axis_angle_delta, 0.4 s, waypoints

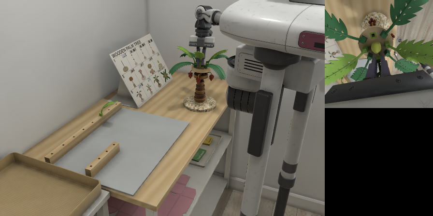R 668 -386 240, -8 18 -98, -91 -41 0, 11. Base. Camera -159 865 774, 57 -68 -46, -76 -64 -1

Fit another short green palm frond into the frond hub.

position: 0.0 0.1 -0.6; rotation: -0.49 0.87 0.05 0.1; gripper: 0.0
